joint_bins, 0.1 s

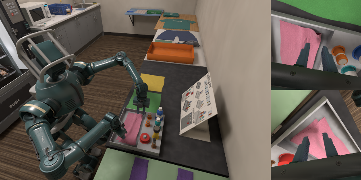R joints 93 39 -95 109 -90 73 8, 447 -88 64, 11 21 -97, -89 46 0, 33. L joints 108 27 -117 83 -67 70 -41, 523 122 68, -1 -11 -99, 100 1 -1, 28. Torso joints 294. Base. Camera 678 -567 863, -21 74 -64, 97 26 -2

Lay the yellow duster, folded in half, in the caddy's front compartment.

130 124 129 119 134 134 114 87 131 130 129 131 129 129 130 81 128 128 128 128
